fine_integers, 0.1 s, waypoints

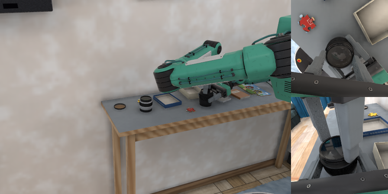R 490 13 42, 26 91 -32, 96 -27 1, 69. L 489 9 87, 0 0 -100, 36 -93 0, 59. Base. Camera -225 1115 619, 66 -63 -41, -69 -73 1
48987,1342,4242,-16706,-12721,-12121,6931,48862,867,8670,-30847,-5799,-8,5918,0,0,0

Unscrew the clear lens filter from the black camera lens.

48896,1292,4018,-16708,-12923,-12034,6326,48908,909,8567,-29712,-10102,16,5130,-2,17,-1
